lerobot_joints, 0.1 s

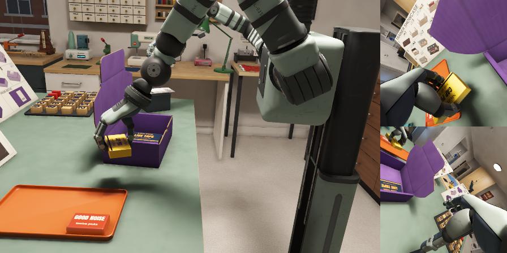R joints 137 82 69 118 57 -13 -80, 468 -292 239, 21 14 -97, 78 57 25, 81, tips 13 -10 103, 18 88 105, 4 89 106, -11 90 102. L joints 148 3 11 124 26 8 26, 486 223 113, -2 -1 -100, -91 -41 2, 45, tips 13 -8 104, 18 -66 105, 3 -66 105, -10 -65 102. Torso joints 713. Base. Camera 251 923 442, 8 -93 -36, -99 -10 5
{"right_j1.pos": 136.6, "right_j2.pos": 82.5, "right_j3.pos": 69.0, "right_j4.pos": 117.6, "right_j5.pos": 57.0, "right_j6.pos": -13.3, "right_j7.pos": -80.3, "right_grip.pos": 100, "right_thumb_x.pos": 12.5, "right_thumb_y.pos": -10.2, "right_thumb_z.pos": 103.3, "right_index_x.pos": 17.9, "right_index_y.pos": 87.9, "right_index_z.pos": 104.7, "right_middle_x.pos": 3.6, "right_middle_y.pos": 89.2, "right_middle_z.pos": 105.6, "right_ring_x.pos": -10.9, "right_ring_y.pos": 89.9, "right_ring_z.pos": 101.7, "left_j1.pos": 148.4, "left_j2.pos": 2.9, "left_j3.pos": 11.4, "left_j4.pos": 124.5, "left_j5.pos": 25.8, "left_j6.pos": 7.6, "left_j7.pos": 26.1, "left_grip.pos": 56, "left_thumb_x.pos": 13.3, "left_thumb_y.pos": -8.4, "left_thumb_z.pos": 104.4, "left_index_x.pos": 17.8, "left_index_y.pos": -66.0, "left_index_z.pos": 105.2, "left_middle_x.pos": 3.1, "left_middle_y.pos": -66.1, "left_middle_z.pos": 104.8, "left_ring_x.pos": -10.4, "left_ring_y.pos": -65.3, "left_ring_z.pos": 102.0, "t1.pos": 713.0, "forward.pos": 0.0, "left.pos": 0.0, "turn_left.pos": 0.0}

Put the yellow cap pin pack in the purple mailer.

{"right_j1.pos": 136.6, "right_j2.pos": 82.6, "right_j3.pos": 69.0, "right_j4.pos": 117.6, "right_j5.pos": 57.0, "right_j6.pos": -13.3, "right_j7.pos": -80.4, "right_grip.pos": 100, "right_thumb_x.pos": 12.5, "right_thumb_y.pos": -9.9, "right_thumb_z.pos": 103.8, "right_index_x.pos": 17.9, "right_index_y.pos": 88.9, "right_index_z.pos": 104.2, "right_middle_x.pos": 3.6, "right_middle_y.pos": 89.4, "right_middle_z.pos": 105.5, "right_ring_x.pos": -10.9, "right_ring_y.pos": 89.9, "right_ring_z.pos": 101.7, "left_j1.pos": 149.2, "left_j2.pos": 0.4, "left_j3.pos": 16.9, "left_j4.pos": 126.3, "left_j5.pos": 22.0, "left_j6.pos": 10.2, "left_j7.pos": 20.2, "left_grip.pos": 38, "left_thumb_x.pos": 13.0, "left_thumb_y.pos": -23.5, "left_thumb_z.pos": 102.6, "left_index_x.pos": 17.6, "left_index_y.pos": -57.5, "left_index_z.pos": 104.1, "left_middle_x.pos": 3.2, "left_middle_y.pos": -62.0, "left_middle_z.pos": 104.0, "left_ring_x.pos": -10.8, "left_ring_y.pos": -62.6, "left_ring_z.pos": 102.3, "t1.pos": 713.0, "forward.pos": 0.1, "left.pos": 0.0, "turn_left.pos": 0.0}
